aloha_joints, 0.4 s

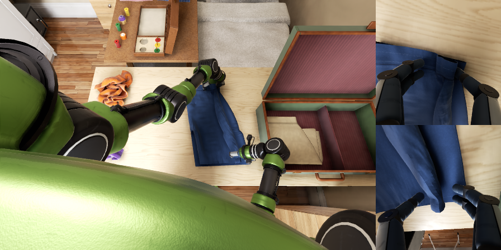R joints 4 -14 98 42 -98 70, 345 -155 36, 1 8 -100, 29 -96 -7, 53, tips 0 -36 146, 12 34 147, -12 34 147. L joints -9 34 37 31 -47 108, 681 111 35, 9 15 -98, 49 -87 -9, 53, tips 0 35 145, 12 -34 147, -12 -35 147. Torso joints 759. Base. Head 22 69. Camera 86 20 939, 33 13 -93, 37 -93 0
[-0.149, 0.588, 0.651, 0.550, -0.814, 1.880, 0.42, 0.000, 0.035, 0.145, 0.012, -0.034, 0.147, -0.012, -0.035, 0.147, 0.068, -0.246, 1.710, 0.730, -1.713, 1.215, 0.42, 0.000, -0.036, 0.146, 0.012, 0.034, 0.147, -0.012, 0.034, 0.147, 0.759, 0.000, 0.000, 0.000, 0.382, 1.201]

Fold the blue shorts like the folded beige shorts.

[-0.146, 0.591, 0.628, 0.666, -0.776, 1.802, 0.42, 0.000, 0.036, 0.145, 0.012, -0.035, 0.147, -0.012, -0.035, 0.147, 0.031, -0.249, 1.731, 0.635, -1.679, 1.216, 0.42, 0.000, -0.037, 0.146, 0.012, 0.035, 0.147, -0.012, 0.034, 0.147, 0.759, 0.000, 0.000, 0.000, 0.381, 1.201]
